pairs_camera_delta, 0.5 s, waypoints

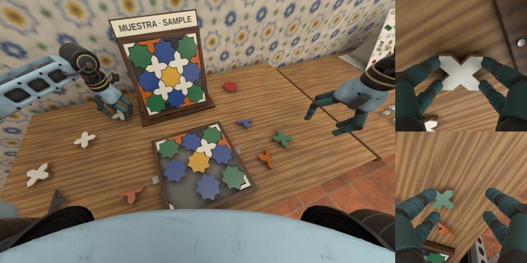R 383 -34 397, 0 54 84, 72 59 -37, 62, tips 19 -39 131, 19 39 131, -19 39 131, -19 -39 131. L -317 -76 542, 0 54 84, 99 14 -9, 50, tips 19 33 131, 19 -34 131, -19 -34 131, -19 33 131. Base. Head 0 57. Camera 439, 0 -54 -84

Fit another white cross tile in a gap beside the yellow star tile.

R: position x=+0 y=+0 z=+0 rotation rx=+0.0 ry=+0.0 rz=+0.0 grip=+1 thumb thumb_x=+0 thumb_y=+1 thumb_z=+0 index index_x=+0 index_y=+0 index_z=+0 middle middle_x=+0 middle_y=+0 middle_z=+0 ring ring_x=+0 ring_y=+0 ring_z=+0 | L: position x=+22 y=+38 z=-76 rotation rx=+0.1 ry=-7.4 rz=-11.5 grip=-15 thumb thumb_x=+0 thumb_y=-8 thumb_z=-1 index index_x=+0 index_y=+14 index_z=-2 middle middle_x=+0 middle_y=+14 middle_z=-3 ring ring_x=+0 ring_y=-13 ring_z=-3 | base forward=+0 left=+0 turn_left=+0.0 | head pan=-0.2 tilt=+0.0
